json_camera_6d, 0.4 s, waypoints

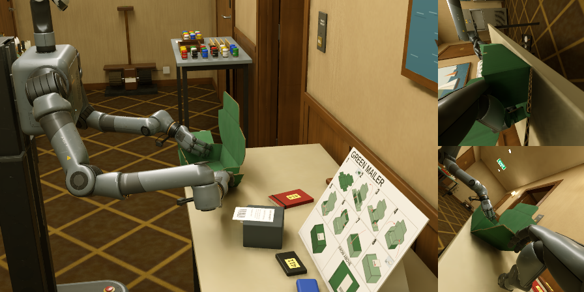R 5 151 1676, 22 51 83, 11 -86 50, 56, tips 17 11 123, 27 83 125, 6 83 124, -16 83 121. L -50 25 2052, 84 38 38, -25 -34 90, 0, tips 16 -39 123, 24 -51 124, 6 -53 124, -13 -54 121. Base. Camera 1605, -2 -93 -36
{"right": {"position": [0.005, 0.151, 1.676], "rotation": [-0.968, 0.019, 0.249, 0.113, -0.857, 0.503], "gripper": 0.056, "thumb": [0.017, 0.011, 0.123], "index": [0.027, 0.083, 0.125], "middle": [0.006, 0.083, 0.124], "ring": [-0.016, 0.083, 0.121]}, "left": {"position": [-0.050, 0.025, 2.052], "rotation": [-0.474, 0.859, 0.192, -0.254, -0.342, 0.905], "gripper": 0.000, "thumb": [0.016, -0.039, 0.123], "index": [0.024, -0.051, 0.124], "middle": [0.006, -0.053, 0.124], "ring": [-0.013, -0.054, 0.121]}, "base": [0.000, 0.000, 0.000]}

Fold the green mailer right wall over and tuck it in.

{"right": {"position": [-0.005, 0.097, 1.714], "rotation": [-0.973, 0.024, 0.228, 0.078, -0.900, 0.429], "gripper": 0.056, "thumb": [0.017, 0.011, 0.123], "index": [0.027, 0.082, 0.124], "middle": [0.006, 0.083, 0.124], "ring": [-0.016, 0.083, 0.121]}, "left": {"position": [-0.047, 0.037, 2.061], "rotation": [-0.445, 0.870, 0.215, -0.254, -0.352, 0.901], "gripper": 0.000, "thumb": [0.021, -0.070, 0.108], "index": [0.023, -0.033, 0.115], "middle": [0.006, -0.045, 0.119], "ring": [-0.013, -0.050, 0.119]}, "base": [0.000, 0.000, 0.000]}
